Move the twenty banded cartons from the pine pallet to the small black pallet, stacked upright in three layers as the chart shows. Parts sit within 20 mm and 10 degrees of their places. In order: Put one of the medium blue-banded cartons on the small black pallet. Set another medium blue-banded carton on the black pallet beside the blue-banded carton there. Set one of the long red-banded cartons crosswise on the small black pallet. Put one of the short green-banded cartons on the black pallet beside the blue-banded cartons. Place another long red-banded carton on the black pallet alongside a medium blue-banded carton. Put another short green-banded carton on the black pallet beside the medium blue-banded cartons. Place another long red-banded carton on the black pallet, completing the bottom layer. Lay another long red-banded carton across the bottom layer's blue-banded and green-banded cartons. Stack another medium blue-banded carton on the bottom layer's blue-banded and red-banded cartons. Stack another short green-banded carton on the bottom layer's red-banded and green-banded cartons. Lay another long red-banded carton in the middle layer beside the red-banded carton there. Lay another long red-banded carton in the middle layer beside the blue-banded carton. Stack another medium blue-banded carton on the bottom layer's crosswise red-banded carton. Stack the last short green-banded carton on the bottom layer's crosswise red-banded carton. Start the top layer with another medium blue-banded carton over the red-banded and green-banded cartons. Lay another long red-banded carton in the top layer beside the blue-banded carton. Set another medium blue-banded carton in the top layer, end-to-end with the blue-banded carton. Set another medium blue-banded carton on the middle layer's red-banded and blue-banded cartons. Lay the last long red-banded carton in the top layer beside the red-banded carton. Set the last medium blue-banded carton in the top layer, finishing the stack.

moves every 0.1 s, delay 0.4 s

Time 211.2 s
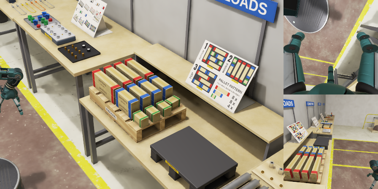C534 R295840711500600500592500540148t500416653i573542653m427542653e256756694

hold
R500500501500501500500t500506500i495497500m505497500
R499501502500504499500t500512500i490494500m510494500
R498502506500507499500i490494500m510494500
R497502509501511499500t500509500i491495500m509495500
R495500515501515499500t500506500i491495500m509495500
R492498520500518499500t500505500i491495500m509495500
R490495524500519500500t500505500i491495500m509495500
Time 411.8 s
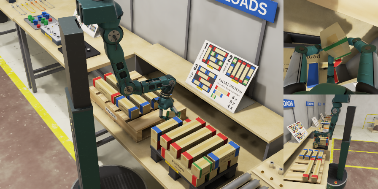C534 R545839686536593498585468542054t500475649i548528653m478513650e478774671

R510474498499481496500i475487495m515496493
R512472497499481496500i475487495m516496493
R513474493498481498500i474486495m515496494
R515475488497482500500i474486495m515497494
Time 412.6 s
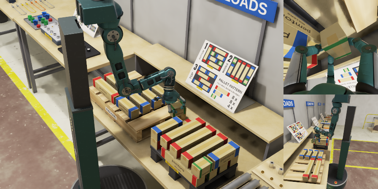C534 R554821684539590517547464580054t500476649i549528653m478512650e476774670

R516502479499499506500t501505498i474487495m516498494
R510502486499500504500i474487495m516498494
R504501493i474487495m516498494
R501499498500500501500i474487495m516499494
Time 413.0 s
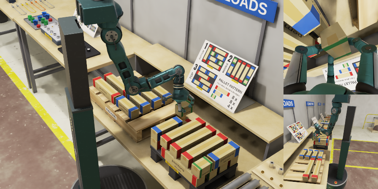C534 R564813674531593520536469588054t500476649i549528653m478512650e487772669

Rt501504498i474487495m516499494
Ri474487495m516499494
R500500500t501504499i474487495m516499494
R499502498501499499500t501504499i474487495m516499494
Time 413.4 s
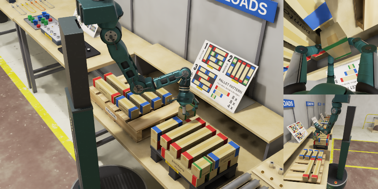C534 R568814668526595519537472589054t500476649i549528653m478512650e495769668

R498506496501498499500t501504499i474487495m516499494
R498512496502497499500i474487495m516500494
R499517497502497499500t501504499i475487496m516500495
R500520498501498498500t501503499i475487496m516500495
R500521499t501503499i475488496m515500495
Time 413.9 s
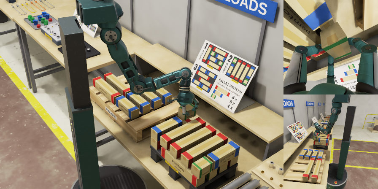C534 R568814668526594520536471589054t500475650i549528653m478512650e495769668

R500517500t501503499i475488496m515501495
R500511500t501502499i476488496m515501495
R500505500t501502499i476488496m515502495
R499502500t501502499i477489496m514502495
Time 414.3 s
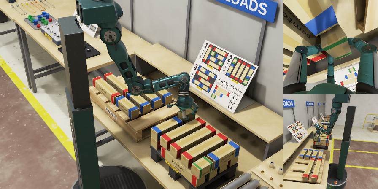C534 R567820667527593523532469589054t500475650i549528653m478512650e492770667

Rt501502499i476488496m514502495
Rt501503499i472486495m516501495
Rt500495500i500500501m495503499
Rt500491500i510506499
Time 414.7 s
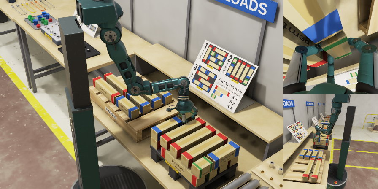C534 R567826667528593523532469589054t500475650i549528653m478513650e491770667

Rt500490500i511506499
Rt500493500i511506498m495503498
Rt500501500i503502500m494504500
Rt500507501i498499501m496502501
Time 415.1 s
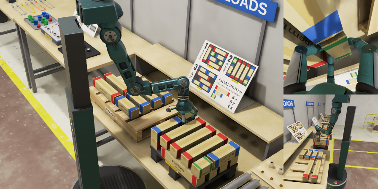C534 R567826667528593523532469589057t500473650i550529653m477513649e491770667

Rt500508501i496498501
Rt500504501m502499502
Rt500499501m502499502
Rt500495501
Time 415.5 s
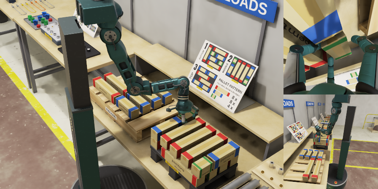C534 R567826667528593523532469589074t500466650i560534652m470517648e491770667

hold
Rt500498500
Rt500499500m500500501
R500499500t500487501i483490500m490506502
R500494500t500481501i488493500m485509502
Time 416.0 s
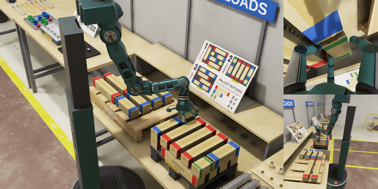C534 R567826667528593523532469589069t500470651i556532653m471517651e491770667

R500486500t500479501i494497500m483510501
R501476500t500483500
R501469500499499501500t500488499
R498475502496495503500t500496499
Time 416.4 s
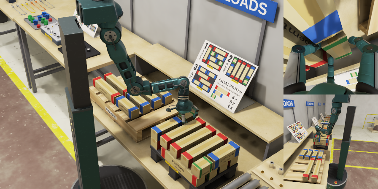C534 R567825667528593523532469589072t500462652i549529653m467519652e491770667

R495485506493490505500t500501500
R492493510491486506500
R490496513490485506500
R486499517491484505500t500501500
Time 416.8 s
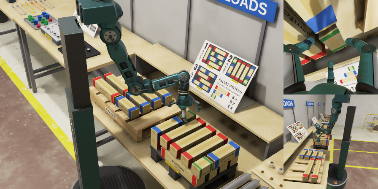C534 R567815667527594522532470590095t500442652i547527653m453527653e492770667

R484501520492483505500t500501500
R480503523493482504500
R477504527493482504500
R472506530494482503500
